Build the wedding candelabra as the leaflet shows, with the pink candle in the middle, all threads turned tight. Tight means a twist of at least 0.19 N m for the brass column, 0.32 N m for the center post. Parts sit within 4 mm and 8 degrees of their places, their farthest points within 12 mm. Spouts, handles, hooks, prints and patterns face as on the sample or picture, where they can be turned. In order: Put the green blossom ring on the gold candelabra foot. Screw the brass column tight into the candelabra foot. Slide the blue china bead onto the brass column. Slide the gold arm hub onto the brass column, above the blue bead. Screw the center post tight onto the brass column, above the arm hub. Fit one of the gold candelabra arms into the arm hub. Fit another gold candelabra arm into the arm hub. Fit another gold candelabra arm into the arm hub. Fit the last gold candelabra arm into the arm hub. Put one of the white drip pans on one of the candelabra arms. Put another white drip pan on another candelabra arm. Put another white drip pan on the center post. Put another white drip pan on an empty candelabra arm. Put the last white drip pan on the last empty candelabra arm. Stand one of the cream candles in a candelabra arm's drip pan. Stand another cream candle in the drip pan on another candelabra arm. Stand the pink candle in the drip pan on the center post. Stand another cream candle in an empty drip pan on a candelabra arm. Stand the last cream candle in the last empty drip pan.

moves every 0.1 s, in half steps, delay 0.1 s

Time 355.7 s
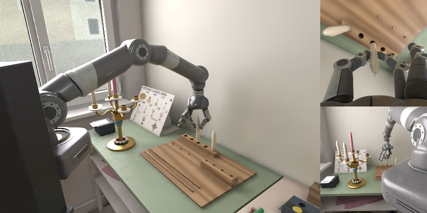C519 R543622525500600500411500545014t500481675i530597675m500518677r470595676e471516468

R436418526
R433420529
R433420529
R431420527500500503500
R430420529
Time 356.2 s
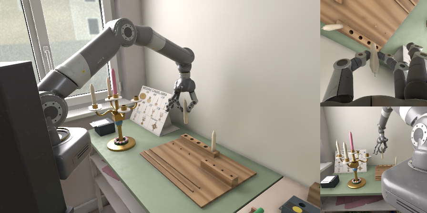C519 R526599533501600500411500545014t500481675i530595677m500518677r470595676e458498468

R428422530
R428424530
R425428533
R421434534500500503500
R417442535
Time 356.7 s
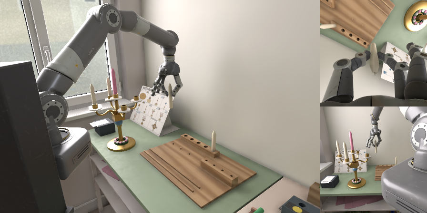C519 R506578541500600501411500545014t500481675i530595677m500518677r470595676e445486466

R413448537
R409454538501500502500
R406460538
R406464538
R406470541500500503500
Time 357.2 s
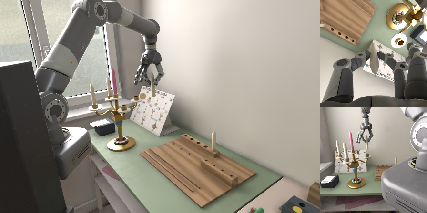C519 R481564551499600502411498545014t500481675i530595677m500518677r470595676e433479466

R408480540
R417492535
R447508522e475500511
R478522508
R497518503
